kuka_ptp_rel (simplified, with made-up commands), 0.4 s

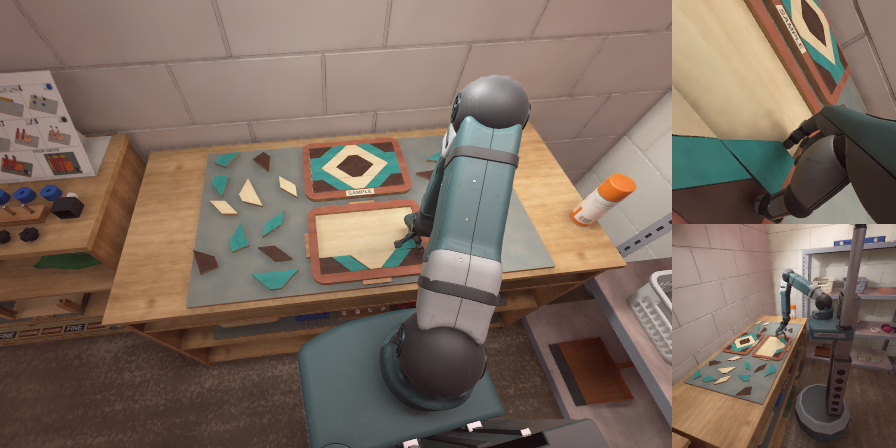R joints 27 54 124 -28 -29, 435 -197 42, -20 -23 -95, 98 -7 -19, 44, tips 15 8 124, 15 90 125, 6 43 74. Torso joints 814. Base. Head -13 57. Camera 8 158 906, 53 -12 -84, -22 -98 0

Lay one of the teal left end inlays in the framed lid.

PTP_REL {A1 0.07, A2 0.01, A3 0.27, A4 -0.28, A5 -0.06}
GRIP(42.8)
SET_index({index_x 0.5, index_y -3.3, index_z -0.2})
